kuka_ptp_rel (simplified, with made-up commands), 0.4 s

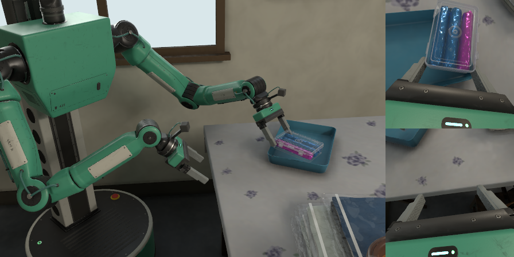R joints 36 9 -49 101 -153 69 10, 611 101 808, 50 54 -67, 74 -68 1, 110. L joints 24 36 -6 95 -144 74 5, 699 440 800, 64 -5 -77, -6 -100 1, 92. Torso joints 554. Camera 1253 -624 1470, -60 65 -47, 74 67 -3

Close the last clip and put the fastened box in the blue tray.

R: PTP_REL {A1 -0.04, A2 0.02, A3 -0.01, A4 -0.02, A5 -0.01, A6 -0.07, A7 -0.02}
L: PTP_REL {A1 0.01, A2 0.84, A3 3.46, A4 -3.70, A5 -7.62, A6 0.53, A7 9.74}
L: GRIP(83.0)
